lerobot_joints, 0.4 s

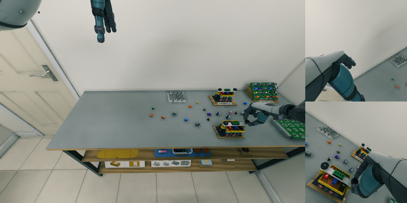R joints 58 99 -61 115 64 -32 35, 553 -565 128, 1 1 -100, 100 0 1, 10, tips 21 37 153, 23 79 155, 9 55 79. L joints 110 42 -50 113 69 -111 57, 656 159 552, 0 0 -100, -100 0 0, 119, tips 21 14 152, 30 -130 154, 6 -130 154. Torso joints 497. Base. Camera 187 -2 648, 72 -1 -70, -2 -100 0
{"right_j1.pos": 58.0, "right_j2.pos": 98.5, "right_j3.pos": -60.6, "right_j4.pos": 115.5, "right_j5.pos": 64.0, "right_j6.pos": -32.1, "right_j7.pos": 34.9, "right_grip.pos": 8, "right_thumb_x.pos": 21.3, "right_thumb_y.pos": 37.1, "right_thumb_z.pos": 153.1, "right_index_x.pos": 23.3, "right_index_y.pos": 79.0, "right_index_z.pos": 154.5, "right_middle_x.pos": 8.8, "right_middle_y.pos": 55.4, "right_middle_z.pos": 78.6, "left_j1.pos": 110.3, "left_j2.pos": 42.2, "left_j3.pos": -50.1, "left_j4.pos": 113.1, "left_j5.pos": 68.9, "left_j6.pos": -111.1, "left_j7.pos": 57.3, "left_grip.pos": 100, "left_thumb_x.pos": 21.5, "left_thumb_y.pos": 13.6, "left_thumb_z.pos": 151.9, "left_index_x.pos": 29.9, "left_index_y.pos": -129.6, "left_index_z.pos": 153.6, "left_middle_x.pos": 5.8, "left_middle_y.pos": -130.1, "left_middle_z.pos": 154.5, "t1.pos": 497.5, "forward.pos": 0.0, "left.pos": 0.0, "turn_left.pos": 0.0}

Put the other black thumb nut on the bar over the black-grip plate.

{"right_j1.pos": 57.8, "right_j2.pos": 98.4, "right_j3.pos": -60.8, "right_j4.pos": 115.4, "right_j5.pos": 63.5, "right_j6.pos": -31.9, "right_j7.pos": 35.2, "right_grip.pos": 0, "right_thumb_x.pos": 22.1, "right_thumb_y.pos": 43.5, "right_thumb_z.pos": 151.7, "right_index_x.pos": 24.1, "right_index_y.pos": 73.6, "right_index_z.pos": 153.1, "right_middle_x.pos": 8.8, "right_middle_y.pos": 55.5, "right_middle_z.pos": 78.6, "left_j1.pos": 110.3, "left_j2.pos": 42.2, "left_j3.pos": -50.1, "left_j4.pos": 113.1, "left_j5.pos": 68.9, "left_j6.pos": -111.1, "left_j7.pos": 57.3, "left_grip.pos": 100, "left_thumb_x.pos": 21.5, "left_thumb_y.pos": 13.6, "left_thumb_z.pos": 151.9, "left_index_x.pos": 29.9, "left_index_y.pos": -129.6, "left_index_z.pos": 153.6, "left_middle_x.pos": 5.8, "left_middle_y.pos": -130.1, "left_middle_z.pos": 154.5, "t1.pos": 497.5, "forward.pos": -0.1, "left.pos": 0.0, "turn_left.pos": 0.0}
